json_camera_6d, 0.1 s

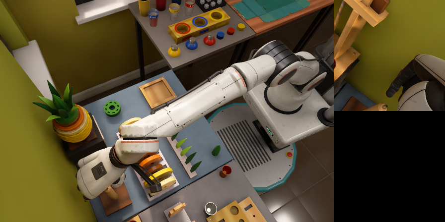R -190 239 766, -8 40 91, -87 41 -26, 25, tips 21 35 177, 22 101 179, 9 62 105, -14 57 94, -30 55 84. Base. Camera 982, 4 -48 -88
{"arm": {"position": [-0.190, 0.239, 0.766], "rotation": [0.478, 0.819, -0.316, -0.874, 0.411, -0.259], "gripper": 0.025, "thumb": [0.021, 0.035, 0.177], "index": [0.022, 0.101, 0.179], "middle": [0.009, 0.062, 0.105], "ring": [-0.014, 0.057, 0.094], "little": [-0.030, 0.055, 0.084]}, "base": [0.000, 0.000, 0.000]}

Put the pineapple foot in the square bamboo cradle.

{"arm": {"position": [-0.190, 0.248, 0.783], "rotation": [0.478, 0.820, -0.316, -0.874, 0.409, -0.261], "gripper": 0.021, "thumb": [0.021, 0.039, 0.177], "index": [0.021, 0.098, 0.179], "middle": [0.009, 0.062, 0.105], "ring": [-0.014, 0.057, 0.093], "little": [-0.030, 0.055, 0.084]}, "base": [0.000, 0.000, 0.000]}
